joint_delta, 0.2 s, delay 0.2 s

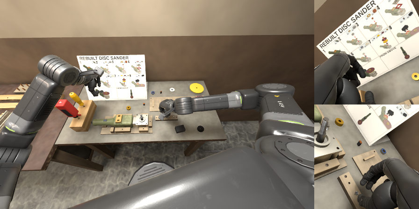R joints 59 57 -92 124 24 -60 70, 385 -173 62, -1 0 -100, 97 25 -1, 17, tips 15 31 124, 24 63 126, 7 63 125, -10 40 66, -21 39 60. L joints 55 32 -44 107 40 -92 39, 517 140 236, 0 0 -100, -98 18 0, 17, tips 17 -24 106, 17 -69 107, 6 -44 74, -10 -40 66, -22 -40 59. Torso joints 358. Base. Head -17 53. Camera 65 -23 640, 56 -18 -81, -30 -95 0

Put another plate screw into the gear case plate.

R464485494461458529511499t500500500i500500499m500500500l500500500 L500500500500500500500501t500500501i500500500m500500500r500500500l500500499 B500500500
